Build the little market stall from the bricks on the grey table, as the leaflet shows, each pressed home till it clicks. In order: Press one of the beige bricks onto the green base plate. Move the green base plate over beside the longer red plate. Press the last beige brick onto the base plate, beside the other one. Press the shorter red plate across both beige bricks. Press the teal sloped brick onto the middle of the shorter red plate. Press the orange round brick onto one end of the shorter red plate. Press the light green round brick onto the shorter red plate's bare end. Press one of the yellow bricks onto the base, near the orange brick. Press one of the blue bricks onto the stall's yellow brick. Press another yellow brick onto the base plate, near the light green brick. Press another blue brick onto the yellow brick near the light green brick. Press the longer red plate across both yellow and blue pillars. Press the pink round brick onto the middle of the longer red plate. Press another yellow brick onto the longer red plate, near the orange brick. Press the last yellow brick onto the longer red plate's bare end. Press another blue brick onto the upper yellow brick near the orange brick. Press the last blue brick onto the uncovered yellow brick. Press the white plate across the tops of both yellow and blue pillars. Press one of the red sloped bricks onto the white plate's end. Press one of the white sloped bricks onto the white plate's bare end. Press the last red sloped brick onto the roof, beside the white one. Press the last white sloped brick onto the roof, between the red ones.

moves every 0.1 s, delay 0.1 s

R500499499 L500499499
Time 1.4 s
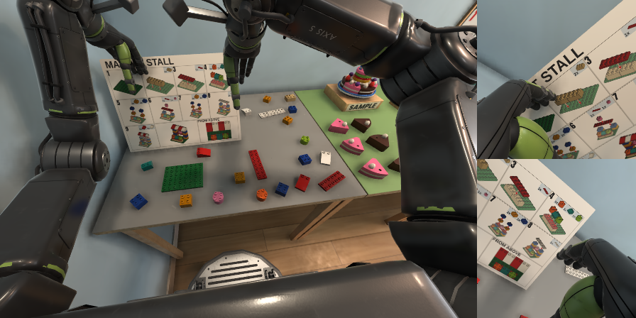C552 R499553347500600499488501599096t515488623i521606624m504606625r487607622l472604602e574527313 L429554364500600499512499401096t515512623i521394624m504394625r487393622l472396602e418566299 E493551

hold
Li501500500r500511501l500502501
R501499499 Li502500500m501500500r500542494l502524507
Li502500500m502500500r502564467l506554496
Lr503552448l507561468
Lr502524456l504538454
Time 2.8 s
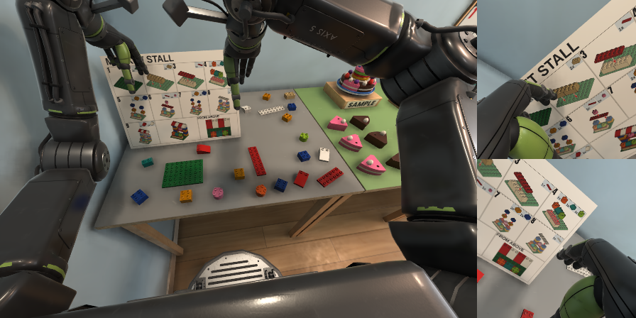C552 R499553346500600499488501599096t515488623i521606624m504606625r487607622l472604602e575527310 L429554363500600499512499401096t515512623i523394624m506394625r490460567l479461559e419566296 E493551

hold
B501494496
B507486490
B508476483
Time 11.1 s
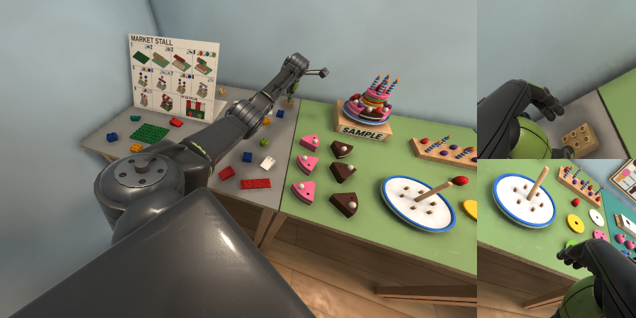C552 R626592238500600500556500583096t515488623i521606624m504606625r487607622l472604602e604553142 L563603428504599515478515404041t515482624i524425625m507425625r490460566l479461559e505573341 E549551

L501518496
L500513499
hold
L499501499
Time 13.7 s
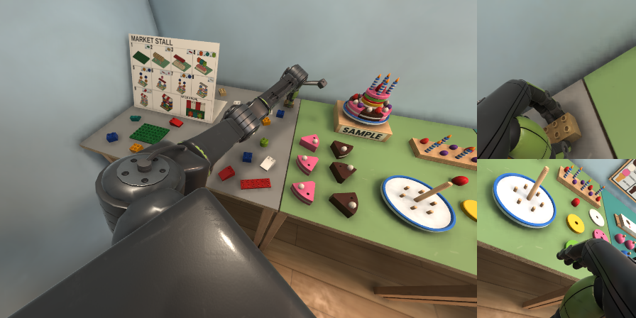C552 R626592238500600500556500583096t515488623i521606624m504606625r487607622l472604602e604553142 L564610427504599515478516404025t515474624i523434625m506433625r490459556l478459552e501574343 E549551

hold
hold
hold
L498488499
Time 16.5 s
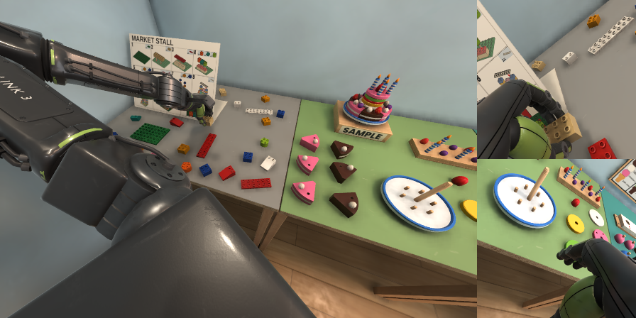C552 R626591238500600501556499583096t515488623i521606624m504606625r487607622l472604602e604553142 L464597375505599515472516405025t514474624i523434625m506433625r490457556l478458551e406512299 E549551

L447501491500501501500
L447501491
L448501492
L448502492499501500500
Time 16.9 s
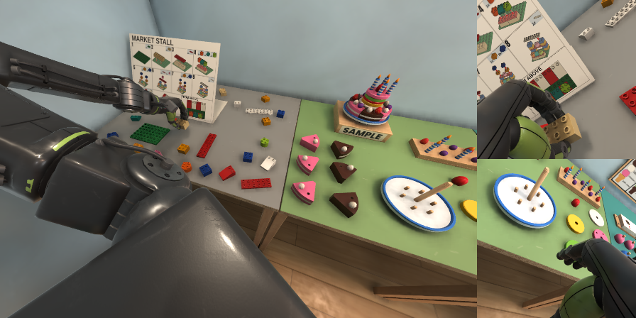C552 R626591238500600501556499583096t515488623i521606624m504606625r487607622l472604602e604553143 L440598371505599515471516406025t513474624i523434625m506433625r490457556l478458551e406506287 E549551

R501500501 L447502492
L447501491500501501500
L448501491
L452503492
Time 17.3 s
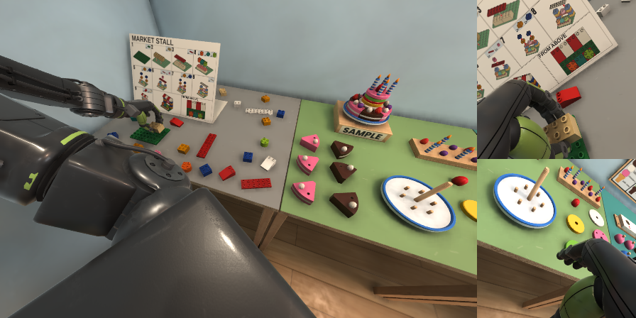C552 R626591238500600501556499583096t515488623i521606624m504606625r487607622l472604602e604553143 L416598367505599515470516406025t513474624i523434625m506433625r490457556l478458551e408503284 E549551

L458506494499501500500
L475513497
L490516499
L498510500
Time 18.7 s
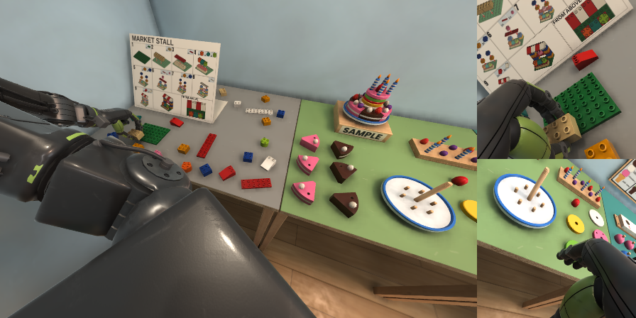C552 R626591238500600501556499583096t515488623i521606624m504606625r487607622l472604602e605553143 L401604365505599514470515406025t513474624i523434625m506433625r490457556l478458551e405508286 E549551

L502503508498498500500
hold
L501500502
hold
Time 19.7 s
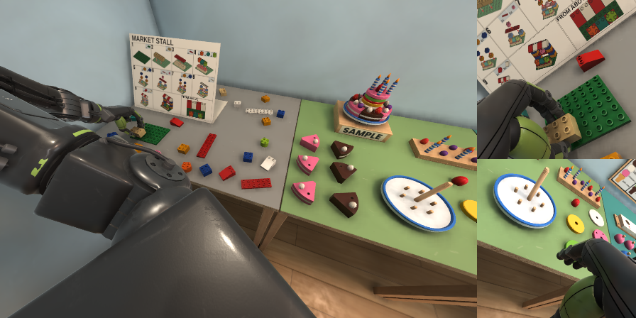C552 R626591238500600501556499583096t515488623i521606624m504606625r487607622l472604602e605553143 L401605368505599511472512405025t513474624i524434625m506433625r490457556l478458551e406508290 E549551

L500502500
hold
L501499500
hold
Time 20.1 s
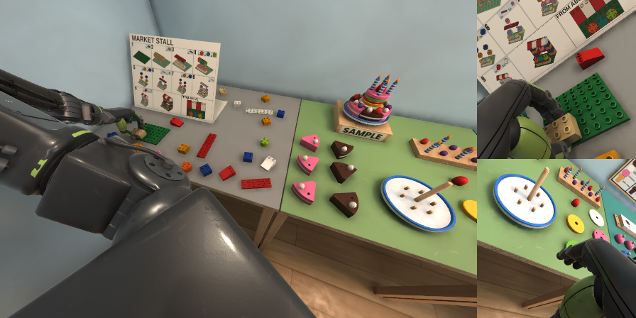C552 R626591238500600501556499583096t515488623i521606624m504606625r487607622l472604602e605553143 L401606368506599512473513405025t514474624i524434625m506433625r490457556l478458551e406509290 E549551

hold
L501499500500501501500
hold
L501501500500501501500
L501504500
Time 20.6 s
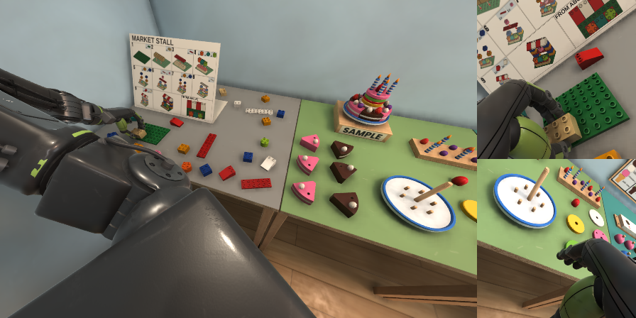C552 R626591238500600501556499583096t515488623i521606624m504606625r487607622l472604602e605553143 L401606368505599512472512405025t514474624i524434625m506433625r490457556l478458551e406508290 E549551

L501508500
L501512500499500500500
L502515500
L502516500
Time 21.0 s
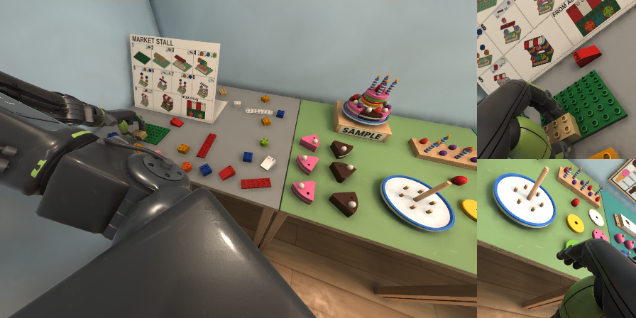C551 R626592238500600501556499583096t515488623i521606624m504606625r487607622l472604602e604553143 L401608369505599512472513405025t514474624i524434625m506433625r490457556l478458551e404511292 E549551

L502516499
L502514500498501499500
R499499503499500500500 L501508500
L501502501499500500500
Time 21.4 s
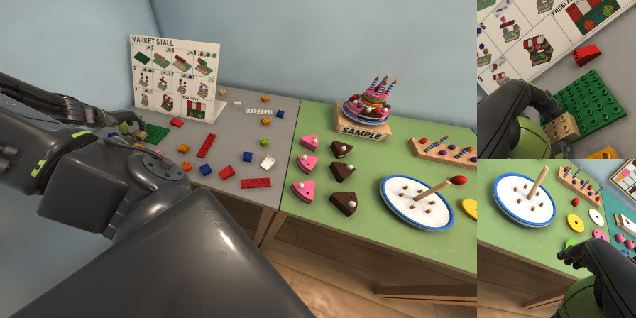C551 R626592239500600500556500583096t515488623i521606624m504606625r487607622l472604602e604553144 L401608369505599511471512405025t514473624i524433625m506433625r490457556l478458551e404510292 E549551

L501501501
hold
hold
hold
L501501501t504472490i498516495m499515494
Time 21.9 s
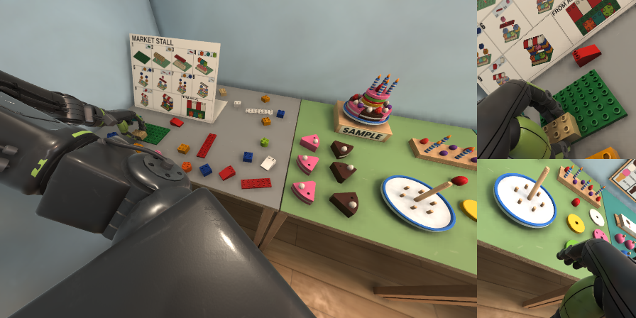C552 R626591238500600500556500583096t515488623i521606624m504606625r487607622l472604602e605553143 L401608368505599511472512405025t514474624i524434625m506433625r490457556l478458551e405510291 E549551

L501500501t501490498i499505499m500505499
L501499500t500501500i500499500m500499500
L501497500t500503500i500497500m500497500
L501490500t500504500i500495500m500495500
L501482501t501508500i500491500m500491500r500502504l501502504
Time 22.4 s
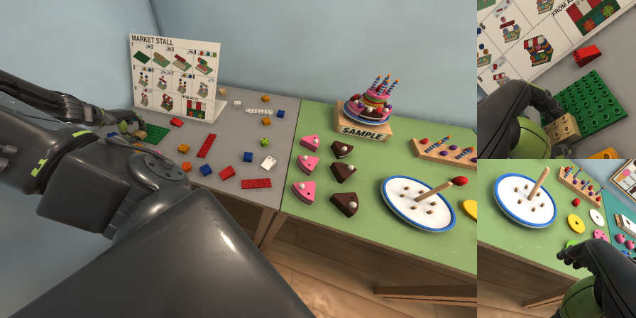C552 R626591238500600500556500583096t515488623i521606624m504606625r487607622l472604602e605553143 L401606368505599511472512405032t514477624i524430626m506430625r490457556l478458551e406508291 E549551

L501480501496502502500t501506500i500494500m500494500r500501504l500501503
L501483501493503503500t501503501m500498500r500502507l501502506
L501494502493503504500r500500504l500501503
L501502502494503503500t500499500r500500504l500500503
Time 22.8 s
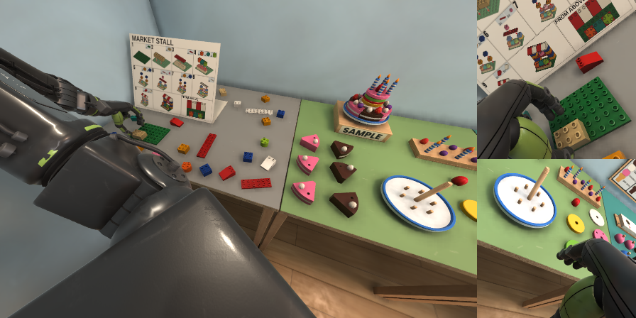C552 R626591238500600500556500583096t515488623i521606624m504606625r487607622l472604602e605553143 L401600368501600503468504405043t515483625i524424626m506424626r490459562l478460556e414501297 E549551

L501504501496502501500r500500502l500500502
Lr500500502
hold
Lr500500501l501500501
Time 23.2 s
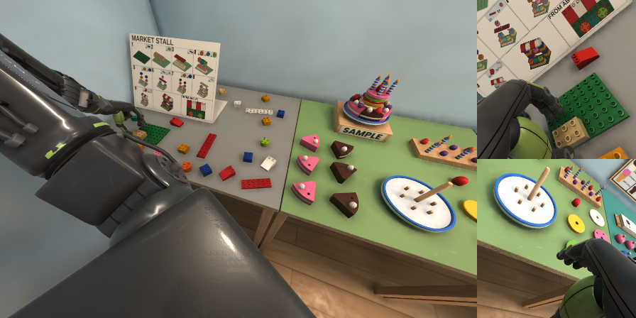C552 R626591238500600500556500583096t515488623i521606624m504606625r487607622l472604602e605553143 L401601368500600500466500406042t515482624i524424626m506425626r490459565l478460558e415501300 E549551

L501500500r500501501
L501505500
R501500500 L501511500r500501501
L501512500
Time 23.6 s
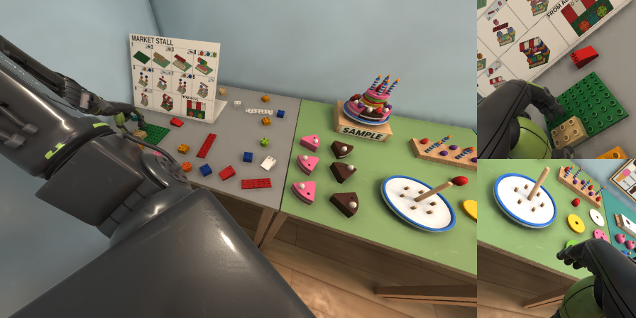C552 R626591238500600500556500583096t515488623i521606624m504606625r487607622l472604602e605553143 L401604368500600500467500406042t515482624i524424626m506425626r490460566l479460559e414502300 E549551

L501510500
L501506500
hold
hold
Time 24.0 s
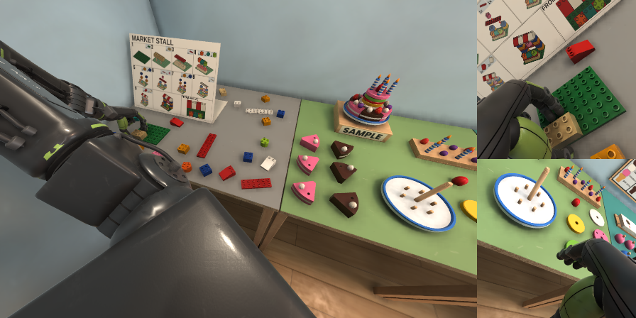C552 R626591238500600500556500583096t515488623i521606624m504606625r487607622l472604602e605553143 L401607368500600500467500406042t515482624i524424626m506425626r490460566l479460559e412504300 E549551

hold
Lt500489500i500513500m500512500
hold
Lt500489500i499509499m500511499
Lt501495499i499505499m500503499
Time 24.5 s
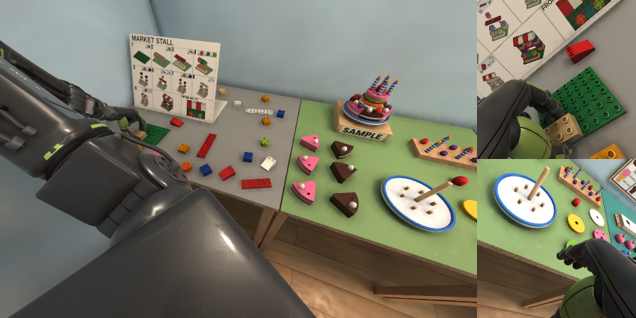C552 R626591238500600500556500583096t515488623i521606624m504606625r487607622l472604602e605553143 L401607368500600500467500406028t515476625i524433626m507433626r490460566l479460559e412504300 E549551

Lt502479493i498511496m499509495r500499498l500500499
Lt504465486i497518494m499515492r500500497l500500497
L502493501t505461483i497520492m499518491l501500497
L504482501i497521493m499519492r500500497
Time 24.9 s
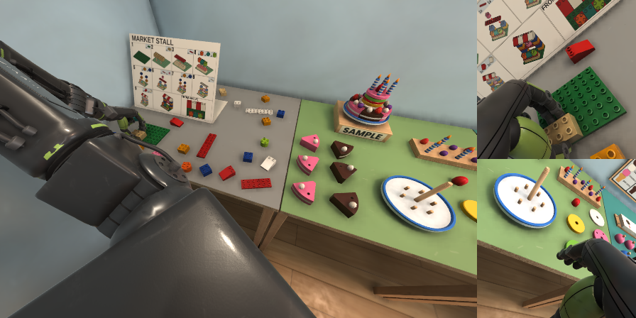C552 R626591238500600500556500583096t515488623i521606624m504606625r487607622l472604602e605553143 L401606368500600500467500406025t515474624i523434626m506434625r490460563l478460557e413504300 E549551

L514478501500503501500r500500497l501499498
L530482501501510501500l500500498e509487495
L544488502500515500500t504463484i497522492r500500497l500500498e508491497
L550491504500516500500l500500498e510492502
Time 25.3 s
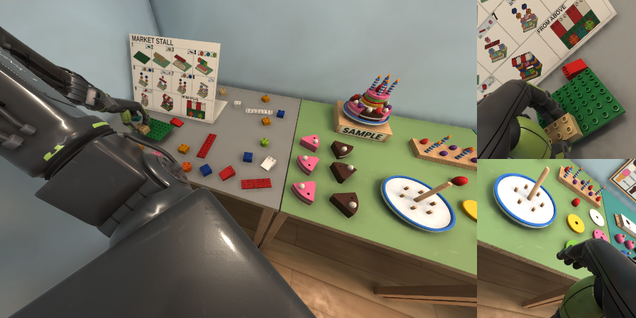C552 R626591238500600500556500583096t515488623i521606624m504606625r487607622l472604602e605553143 L413599369499600500455500411025t515474624i523433626m505434625r490460560l479460554e417498299 E549551

L553493504500517500500
L554494504500517499500t504464485i498522492r500499498l500499498
L554496503500517499500
L553496503500517500500
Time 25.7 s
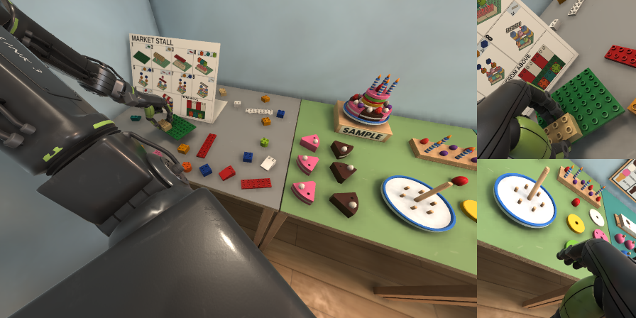C552 R626591238500600500556500583096t515488623i521606624m504606625r487607622l472604602e605553143 L436597370500600500434500425025t515474624i523433626m505434625r490459558l478459552e422495302 E549551

L553497504500518500500m500518492r500499498l500499499
L553499504500517499500
L554500504500517499500
L553501503500517500500t503465485i498521492r500498499
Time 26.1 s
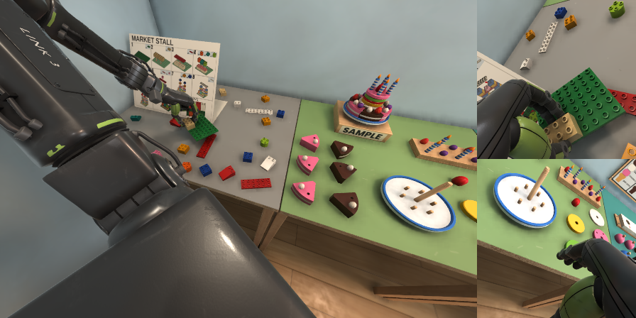C552 R626591238500600500556500583096t515488623i521606624m504606625r487607622l472604602e604553143 L459596372500600500416500445025t515474624i523433626m506434625r490458556l478458551e429495310 E549551

L553502503500517500500
L553503504501517499500
L550504504501517499500
L545505503500516499500t505464485i497519493
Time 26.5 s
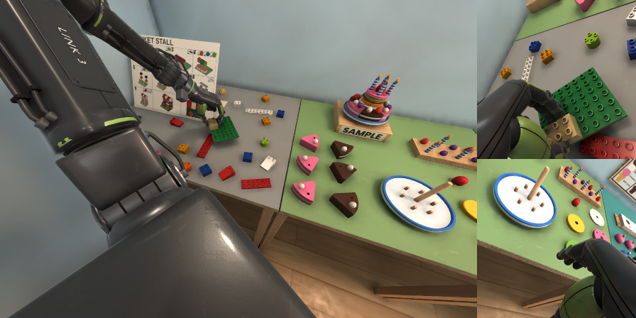C552 R626591238500600500556500583096t515488623i521606624m504606625r487607622l472604602e604553143 L481598373499600500405500469025t513474624i525435625m506434625r490457556l478458551e436497320 E549551

L534508502500512499500
L519512502
L508511501
L502506500
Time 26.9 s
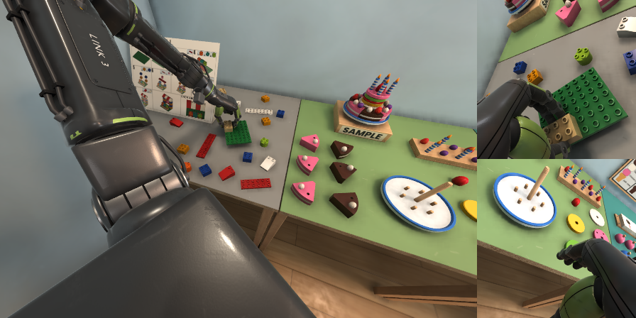C552 R626591238500600500556500583096t515488623i521606624m504606625r487607622l472604602e604553142 L491602374500600500402500480025t513474624i525435625m506434625r490457556l478458551e440501326 E549551

L500501499500500500500
hold
hold
Lt506464485
L500500500
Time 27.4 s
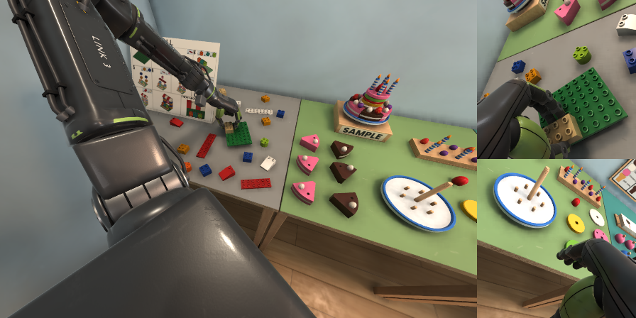C552 R626591238500600500556500583096t515488623i521606624m504606625r487607622l472604602e604553143 L491603374500600500402500480025t513474624i525435625m506434625r490457556l478458551e440502327 E549551

L500502500
L500504500
L500505500
L500505500
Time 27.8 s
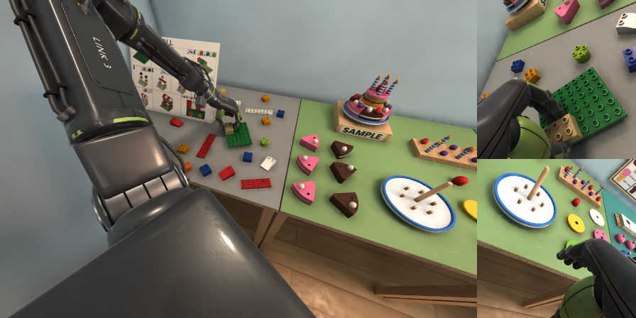C552 R626591238500600500556500583096t515488623i521606624m504606625r487607622l472604602e604553143 L491605374500600500402500480025t513474624i525435625m506434625r490457556l478458551e440503328 E549551

L501505500
L501505500t507464485
L500505500
L500505500
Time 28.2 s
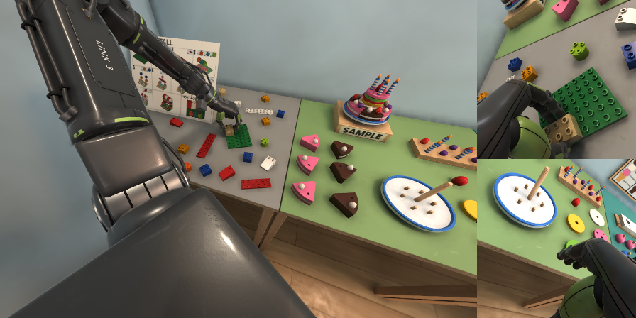C552 R626591238500600500556500583096t515488623i521606624m504606625r487607622l472604602e604553143 L492607374500600500402500480025t514474624i525434625m506434625r490457556l478458551e439505329 E549551

L500499500
hold
hold
hold
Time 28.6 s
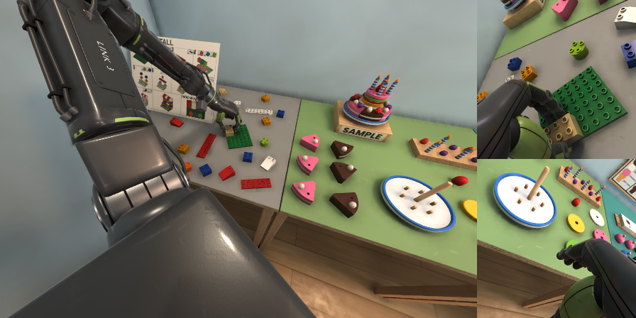C552 R626591238500600500556500583096t515488623i521606624m504606625r487607622l472604602e604553143 L492607374500600500402500480025t515474624i525434625m506434625r490457556l478458551e439505329 E549551

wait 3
Rr500499500
Ri501500500m501500500r500482501l500495503
Ri502500500r501452490l503467506
Rm502500500r502437461l507440489
Ri502500500r502456449l507442460
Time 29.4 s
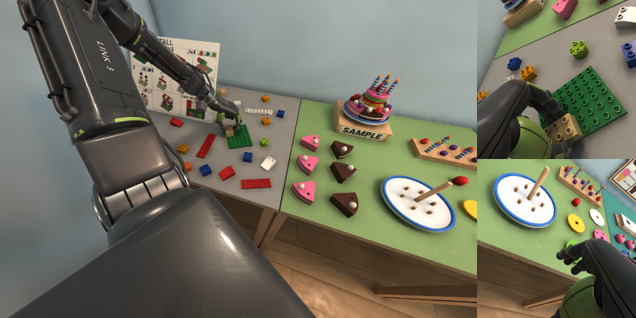C552 R626591238500600500556500583096t515488623i522605624m505606625r488572618l474583609e604553143 L492607374500600500402500480025t515474624i525434625m506434625r490457556l478458551e439505329 E549551

Rr501482461l502470454
Rr501498480l500494469
Rl501501489
R500499499t500504501i500494501m500495500r500500495l501500496 Lt504470489i497516495m499514494
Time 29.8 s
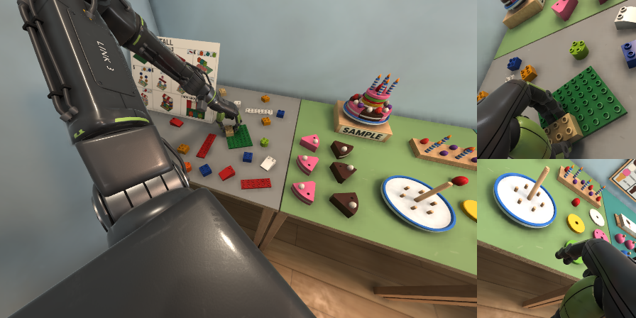C552 R626591238500600500556500583096t515488623i524605624m506606625r490540569l478539562e604553143 L492607374500600500402500480025t515474624i525434625m506434625r490457556l478458551e439505329 E549551

R500493494500502500500t500512501i500485501m500488500r500500498 L500499500t502488497i499506498m500506498
R500486489500504500500t500511501i500486501m500488500 L500498500t500501500i500499500m500499500
R500483485500505500500t500513500i500489500m500488500 L500497500t500503500i500497500m500497500
R499484483500506500500t500512500i500489500m500488500 L500496499t500504500i500495500m500495500
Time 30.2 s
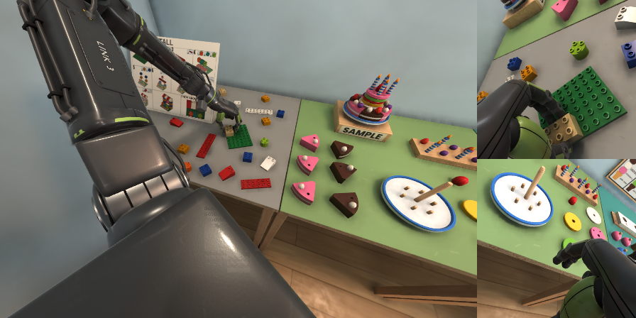C552 R626588235500600500559500581079t515499624i524591626m506595625r490540567l479539560e602552140 L492607374500600500402500480029t515477624i525433626m506433625r490457556l478458551e440504329 E549551

R499490488t500513500i500489500m500488500 L500488499t500508500i500491500m500490500r500501502l500500502
Rt500513500i500489500m500488500 L499479497500500499500t500506500i499493500m500494500r500502506l501502505
R501499500t500503500i500499500m500499500 L497476485501502494500t500502500i499496500r500502504l500501503
Rt501514499i499494499m500493499r500500498l500501498 L495478469502504487500r500503504l501502505
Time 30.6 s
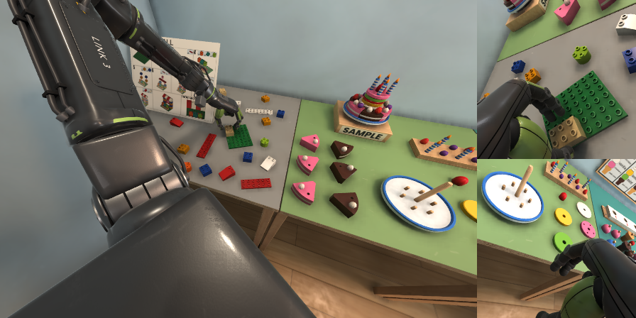C552 R625584231500600500563500578053t515512624i524579626m506582625r490540566l479539560e600551138 L491602373501600500402501480043t515483624i525425626m506425625r490458558l478459553e440501326 E549551

Rt500503500i500497500m500495500r500500499l501500500 L493483458502506482500r500501505l501501504
Rt500503500m500495500 L492487452502507480500l501501504
Rt500507499i500495499m500496499l500500501 L492491450502507479500
Rt499499500i500500499m500499500r500500501 L493493449502507479500r500500502
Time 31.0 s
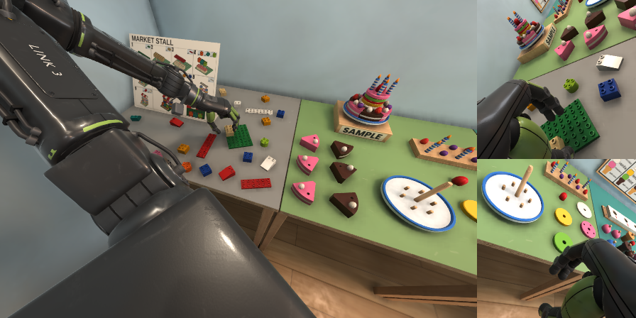C552 R626584231500600500562500578041t516519624i524575626m506576625r490540566l479539559e601551138 L489594354529596503405529489042t515482624i524424626m506425625r490460565l479461559e414508308 E549551

Ri500501500 L494496449501507479500
L493498450500507479500
Rt500498500 L493500452500507479500
L493502454500507479500
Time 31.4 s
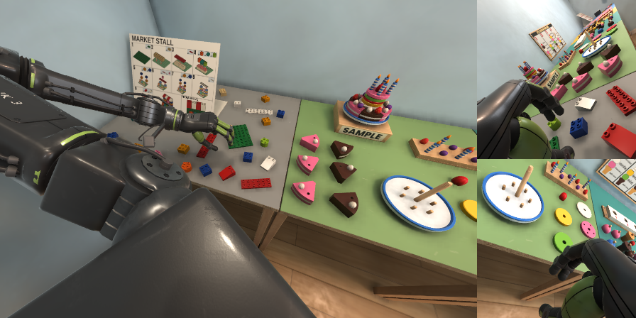C552 R626584231500600500562500578041t515519624i524575625m506575625r490540566l478539560e601551138 L487592332558581501419558499042t515482624i524424626m506425625r490460566l479461559e401518294 E549551

L494503461499506483500
L495503469499505487500
L497502482499503493500
L500501494
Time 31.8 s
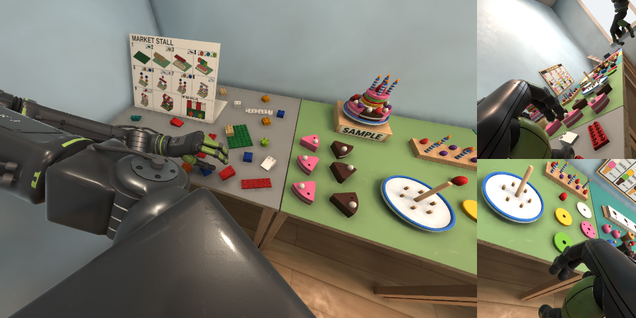C552 R626584231500600500562500578041t515519624i524575625m506575625r490540566l478539560e601551138 L486592317575566496434575504042t515482624i524424626m506425625r490460566l479461559e398524291 E549551

L501501500500501500500
hold
L500500501
hold
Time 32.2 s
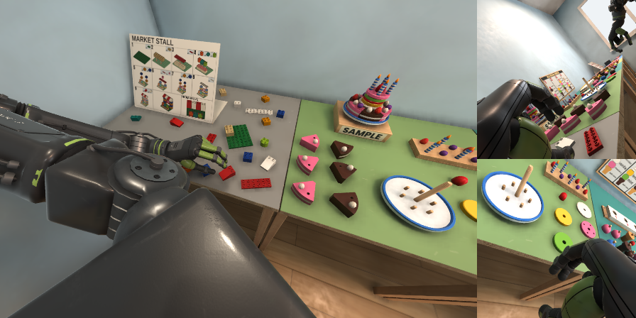C552 R626584231500600500562500578041t515519624i524575625m506575625r490540566l478539560e601551138 L486592315577564495436577505042t515482624i524424626m506425625r490460566l479461559e397524292 E549551

R501500501
R502500501 L500500501
hold
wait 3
R501496501e500495500 L500495501e500495500
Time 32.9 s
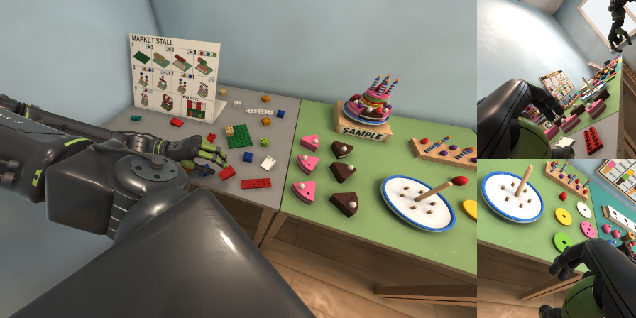C552 R626584231500600500562500578041t515518624i524575625m506575625r490540566l478539560e601551138 L486592315576564495436577505042t515482624i524424626m506425625r490460566l479461559e397524292 E549551

R501489501e500489500 L500489501e500489500
R501483501e500483500 L501484500e500483500
R501479500e500480500 L501480500e500480499
R501475500e500479500 L501475501e500476497
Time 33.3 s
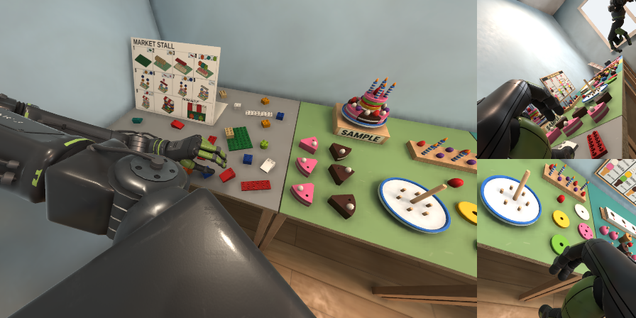C552 R626584231500600500562500578041t515518624i524575625m506575625r490540566l478539560e601550139 L486592315576564495436577505042t515482624i524424626m506425625r490460566l479461559e398523292 E549551

R501474500e501479501 L501473501e501475497
R500478501e500479500 L500476500e500478498
R500480501e500479500 L500479500e500480500
R501480501e500479499 L501480501e500480501
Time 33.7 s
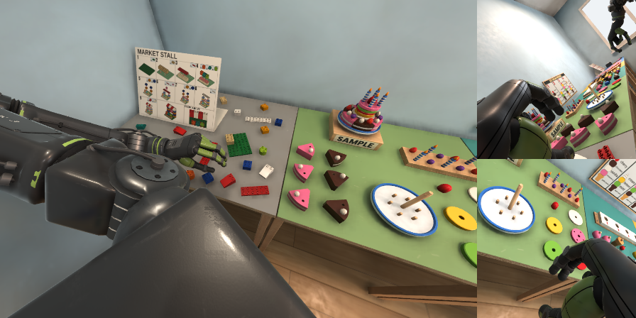C552 R626583231500600500562500578041t515518624i524575625m506575625r490540566l478539560e601550139 L485591315576564495436577505042t515482624i524424626m506425625r490460566l479461559e398522291 E549551

R501479500e500479500 L501480501e500480500
R501480500e500480499 L501480501e500481500
R500481500e500480500 L501480500e500480500
R500480501e500480500 L501479500e500480500
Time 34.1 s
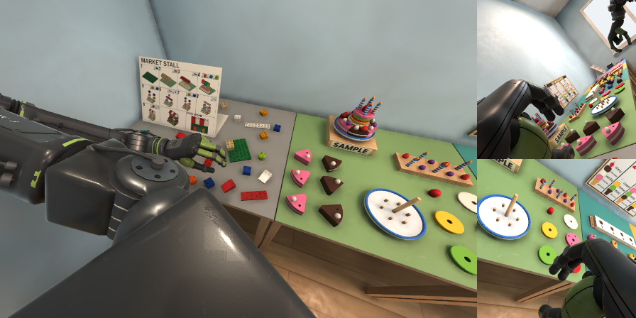C552 R626582231500600500562500578041t515518624i524575625m506575625r490540566l478539560e601550139 L485591315576564495436577505042t515482624i524424626m506425625r490460566l479461559e398522291 E549551

R501479501e500479500 L500479501e500479500
R501480501e500479500 L500480501e500480501
R501479501e500479500 L501480501e500480501
R501479500e500479500 L501479501e500480500
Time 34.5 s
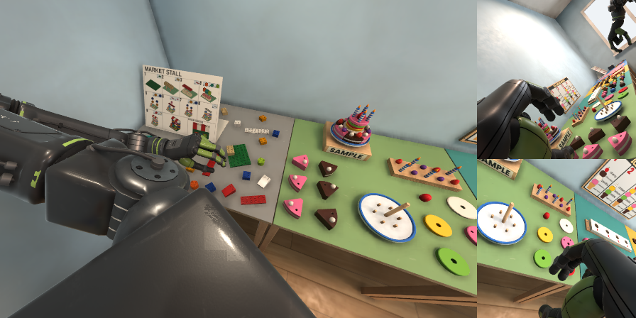C552 R626583231500600500562500578041t515518624i524575625m506575625r490540566l478539560e601550139 L485591315576564495436577505042t515482624i524424626m506425625r490460566l479461559e398522291 E549551

R501479500e500480500 L501479501e500480500
R501480501e500480500 L501480500e500480500
R501482501e500480500 L501481500e500481501
R501485501e499481499 L501485501e499484503
